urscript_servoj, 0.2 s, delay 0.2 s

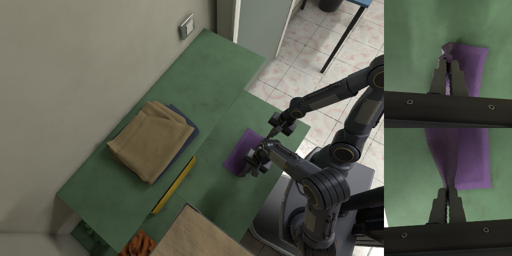R joints 8 9 5 135 -12 24 -76, 342 -184 911, 20 26 -94, 97 -18 16, 3. L joints -60 41 -23 112 -24 45 143, 373 22 912, 18 23 -96, 98 -11 16, 5. Torso joints 501. Base. Camera 374 346 2070, 26 -31 -91, -88 -47 -10
servoj([0.1324, 0.1626, 0.0809, 2.3606, -0.2021, 0.4149, -1.3301]) # right
rq_move(247) # right
servoj([-1.0467, 0.7190, -0.4073, 1.9599, -0.4238, 0.7874, 2.4915]) # left
rq_move(244) # left
set_torso([0.501])
set_base([0.000, 0.000, 0.0000])

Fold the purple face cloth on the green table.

servoj([0.1508, 0.2108, 0.0691, 2.4054, -0.2063, 0.3687, -1.3344]) # right
rq_move(252) # right
servoj([-1.0317, 0.7497, -0.3858, 2.0018, -0.3969, 0.7498, 2.4913]) # left
rq_move(240) # left
set_base([0.000, 0.000, 0.0002])
